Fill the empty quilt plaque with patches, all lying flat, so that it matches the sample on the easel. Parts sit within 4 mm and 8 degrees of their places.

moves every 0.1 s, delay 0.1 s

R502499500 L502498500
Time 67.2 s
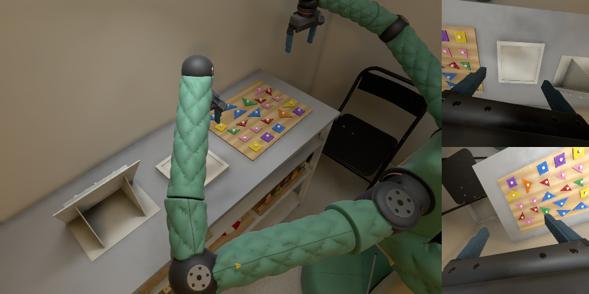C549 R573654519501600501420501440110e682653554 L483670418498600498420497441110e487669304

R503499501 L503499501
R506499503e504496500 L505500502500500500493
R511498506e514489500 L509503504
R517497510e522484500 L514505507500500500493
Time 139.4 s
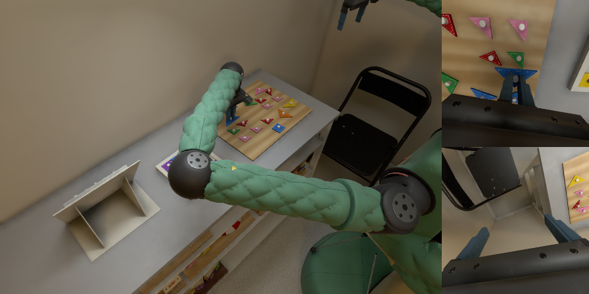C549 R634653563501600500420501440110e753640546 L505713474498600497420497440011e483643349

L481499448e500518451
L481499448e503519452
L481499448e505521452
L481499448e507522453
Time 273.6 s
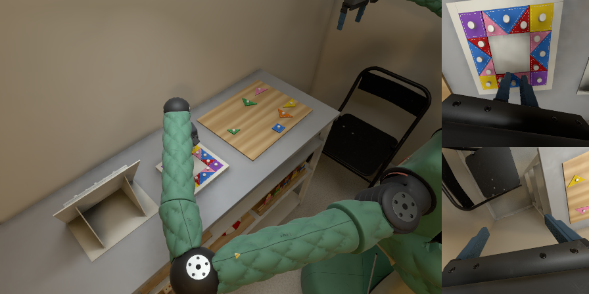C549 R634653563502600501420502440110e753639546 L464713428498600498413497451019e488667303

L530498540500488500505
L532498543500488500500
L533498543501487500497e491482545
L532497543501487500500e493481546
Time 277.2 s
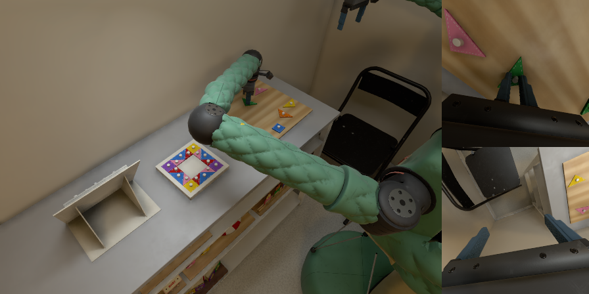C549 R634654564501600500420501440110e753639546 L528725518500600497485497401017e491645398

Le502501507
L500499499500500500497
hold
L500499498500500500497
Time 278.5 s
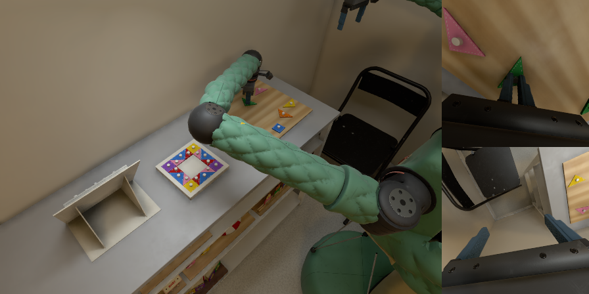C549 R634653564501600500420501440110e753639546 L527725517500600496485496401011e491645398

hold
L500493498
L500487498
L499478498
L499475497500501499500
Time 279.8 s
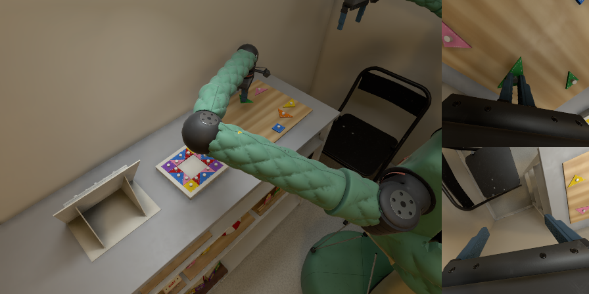C549 R634653564501600500420501440110e753640546 L521713507500600497467497406011e488642386

L482499466500517500500e491507471
L482498465500517500500e492509469
L481499462500518500500e492512467
L482499463500518500500e493511468
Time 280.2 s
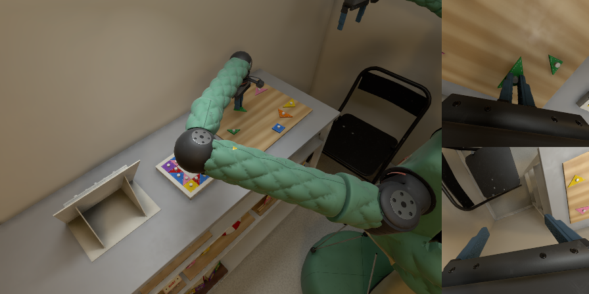C549 R634654563501600500420501440110e753640546 L514713493499600497445497416011e484644372

L481499463499519500500e494511468
L481500463499519500500e495512468
L481499464500518500500e496512467
L481497464500518500500e497511467
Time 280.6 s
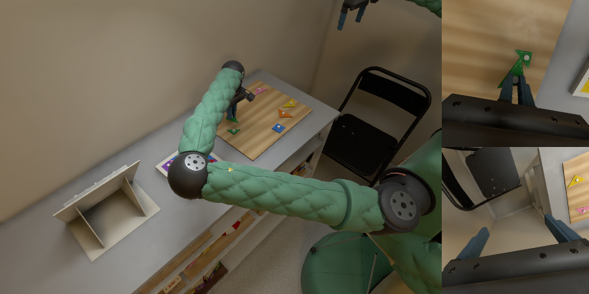C549 R634653563501600500420501440110e753640546 L507713478498600497425497434011e482648356

L482498463499518500500e498512467
L482498463499518500500e499512468
L480499463500519500500e500513466
L480499464500518500500e501512468
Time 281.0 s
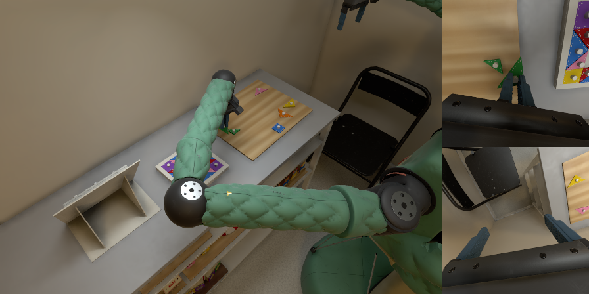C549 R634653563501600500420501440110e753640546 L499713463497600498410497456011e481653340

L481499463500518500500e503513468
L482498463500518500500e504513468
L482499464499518500500e504514470
L481498463499519500500e505513470
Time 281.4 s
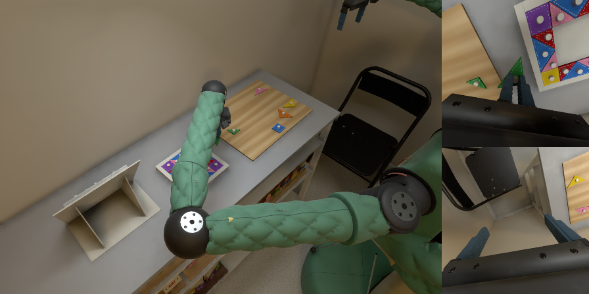C549 R634653563502600500420501440110e753640546 L491713448497600499402497481011e483658324

L482499463500519500500e507513470
L483498464500518500500
L484498467500517500500
L485498470499515500500
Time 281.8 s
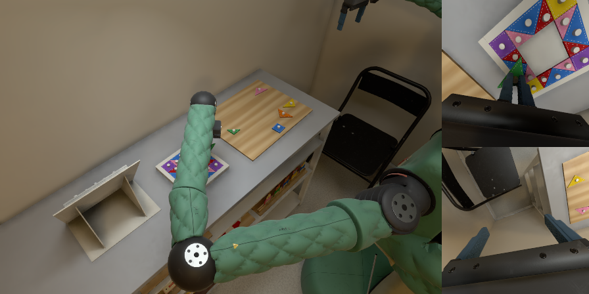C549 R634653563502600500420502440110e752640546 L483713433497600500400497507011e486664309

L487498474500513501500
L489498477500512501500
L491498480500510500500
L493499484499508500500
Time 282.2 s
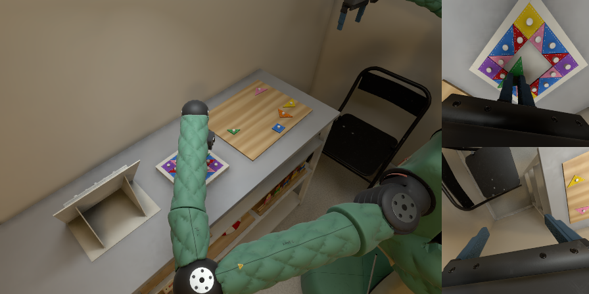C549 R634653563502600501420502440110e752640546 L477713423497600500403497526011e490670298

L494503487499506500500
L496507491500505501500
L498511494500503500500
L500513497
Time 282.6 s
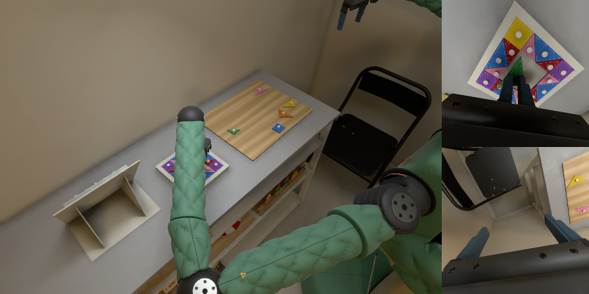C549 R634653563502600500420502440110e752640546 L475716418497600500406497534011e491672294

L500512499
L501508500
hold
hold
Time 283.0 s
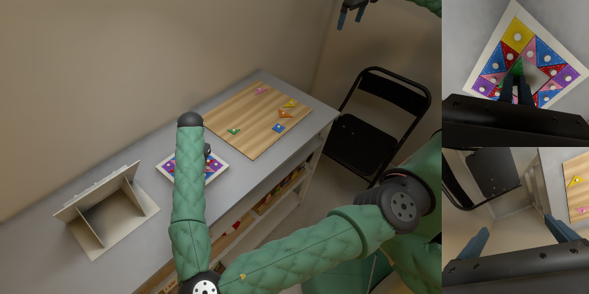C549 R634653563502600501420502440110e752640546 L474721418497600500406497534011e492674293

L501498500
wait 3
L502498500
L503497501
hold
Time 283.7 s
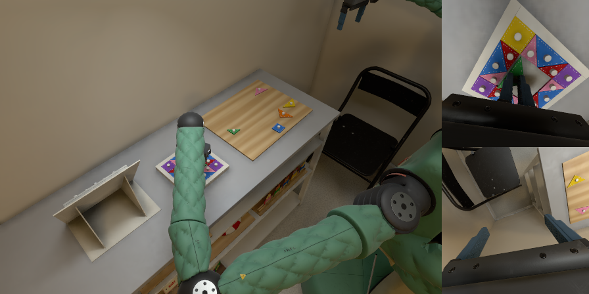C549 R634653563502600501420502440110e752640546 L474721418497600500406497534011e492674293

hold
hold
L501500499500501501500e499495502
L501501499
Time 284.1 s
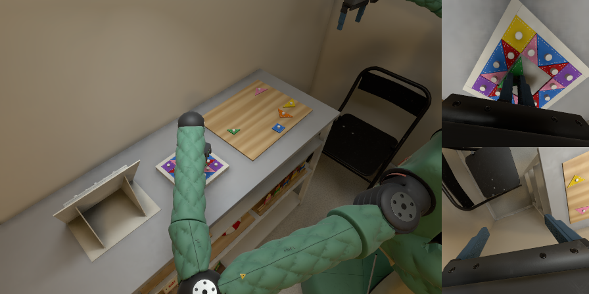C549 R634653563502600501420502440110e752640546 L475720418497600500406497534011e492674293

L501502499
L501503500
L501503500
hold
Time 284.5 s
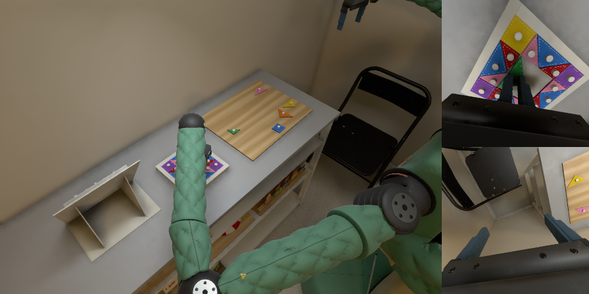C549 R634653563502600501420502440110e752640546 L475722418496600500406497535011e492673293

L502500499
hold
hold
L501498500
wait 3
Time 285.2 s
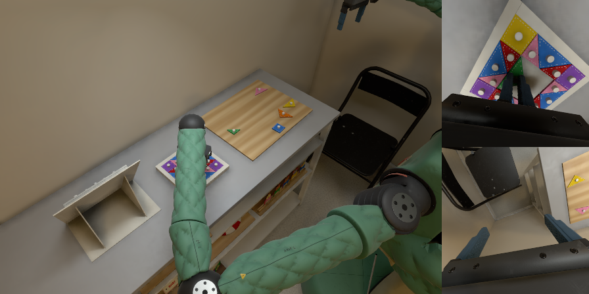C549 R634653563502600501420502440110e752640546 L475723418496600500406497535011e492673293

L502498499
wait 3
L502499499
hold
hold
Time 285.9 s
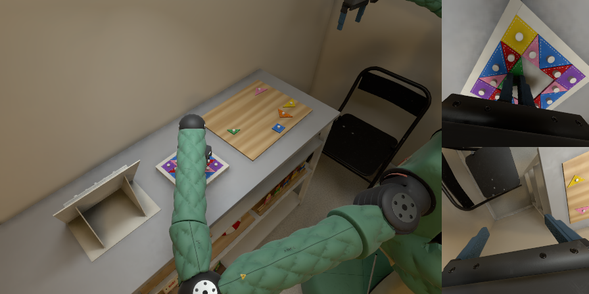C549 R634653563502600501420502440110e752640546 L475723418496600500406497535011e492674292

hold
L501498500500500500508
hold
hold
hold
